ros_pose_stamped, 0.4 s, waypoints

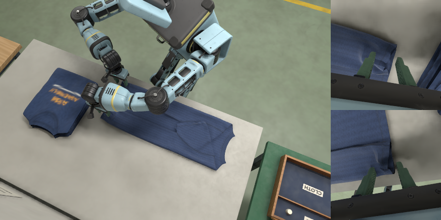R 407 -35 845, -3 7 -100, 43 -90 -8, 45. L 586 51 841, -2 5 -100, 41 -91 -6, 45. Base. Camera 666 644 1980, -27 -31 -91, -76 65 0
right_pose: {position: {x: 0.4073, y: -0.0354, z: 0.8449}, orientation: {x: -0.975, y: -0.219, z: 0.008, w: 0.037}}
right_gripper: {position: 0.0454}
left_pose: {position: {x: 0.5862, y: 0.0512, z: 0.8412}, orientation: {x: -0.977, y: -0.213, z: 0.004, w: 0.029}}
left_gripper: {position: 0.0445}
base: {forward: 0.0000, left: 0.0000, turn_left: 0.000}

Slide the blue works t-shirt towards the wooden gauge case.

right_pose: {position: {x: 0.4078, y: -0.0357, z: 0.8242}, orientation: {x: -0.975, y: -0.215, z: 0.010, w: 0.045}}
left_pose: {position: {x: 0.5882, y: 0.0492, z: 0.8213}, orientation: {x: -0.975, y: -0.217, z: 0.007, w: 0.036}}
base: {forward: -0.0002, left: 0.0002, turn_left: 0.001}
